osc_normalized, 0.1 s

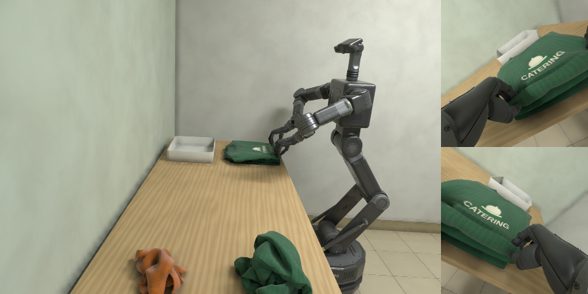R 370 -204 63, 21 10 -97, 98 -1 21, 2, tips 18 43 122, 22 60 126, 4 58 126, -13 52 122, -28 53 109. L 364 21 63, 21 -11 -97, -98 1 -21, 1, tips 19 -43 122, 23 -61 126, 3 -58 126, -13 -53 123, -28 -54 109. Base. Camera 682 1953 678, 2 -96 -29, -100 -4 5

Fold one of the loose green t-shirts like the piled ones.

[0.004, 0.001, 0.014, 0.000, 0.000, 0.000, 1.00, 0.000, 0.000, 0.000, 0.000, 0.000, 0.000, 0.000, 0.000, 0.000, 0.000, 0.000, 0.000, 0.000, 0.000, 0.000, 0.008, 0.001, 0.012, 0.000, 0.000, 0.000, 1.00, 0.000, 0.000, 0.000, 0.000, 0.000, 0.000, 0.000, 0.000, 0.000, 0.000, 0.000, 0.000, 0.000, 0.000, 0.000, 0.000, 0.000, 0.000]
